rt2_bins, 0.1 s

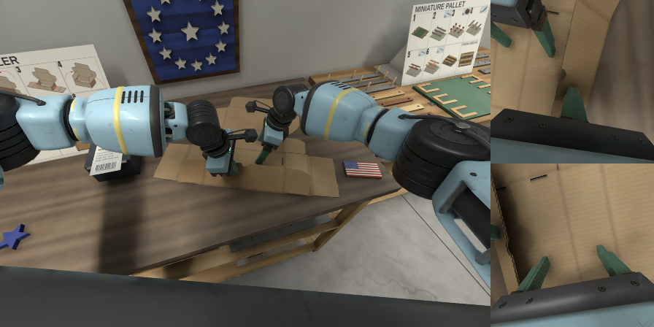R 623 -13 17, 2 31 -95, 100 -5 0, 89. L 514 62 41, 14 -25 -96, -99 4 -16, 0. Base. Head 4 53. Camera 178 5 514, 61 4 -79, 7 -100 0

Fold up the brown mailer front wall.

0 128 128 128 128 128 128 46 128 128 127 128 128 128 255 128 128 128 128 128
